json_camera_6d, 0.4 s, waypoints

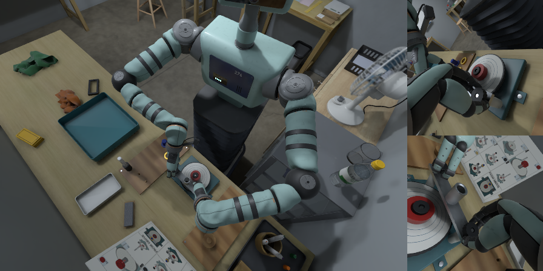R -121 146 780, -4 47 88, -28 84 -46, 23, tips 13 22 104, 18 58 105, 3 57 105. L -15 236 739, -6 47 88, 35 84 -42, 22, tips 14 -22 104, 18 -56 105, 3 -57 104. Base. Camera 850, 5 -47 -88
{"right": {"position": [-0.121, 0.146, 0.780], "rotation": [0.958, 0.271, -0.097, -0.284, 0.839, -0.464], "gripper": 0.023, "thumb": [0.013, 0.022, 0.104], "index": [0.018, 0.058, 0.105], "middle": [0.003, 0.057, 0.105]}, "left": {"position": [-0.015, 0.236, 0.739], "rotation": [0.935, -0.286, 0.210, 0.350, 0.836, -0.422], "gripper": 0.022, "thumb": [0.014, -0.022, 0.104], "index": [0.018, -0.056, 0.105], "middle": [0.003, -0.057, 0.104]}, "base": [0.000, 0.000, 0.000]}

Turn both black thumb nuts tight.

{"right": {"position": [-0.121, 0.146, 0.780], "rotation": [0.551, 0.749, -0.369, -0.833, 0.467, -0.297], "gripper": 0.008, "thumb": [0.015, 0.038, 0.099], "index": [0.018, 0.048, 0.103], "middle": [0.003, 0.053, 0.103]}, "left": {"position": [-0.016, 0.235, 0.738], "rotation": [0.940, 0.321, -0.114, -0.336, 0.822, -0.460], "gripper": 0.007, "thumb": [0.014, -0.037, 0.100], "index": [0.018, -0.047, 0.102], "middle": [0.003, -0.053, 0.103]}, "base": [0.000, 0.000, 0.000]}
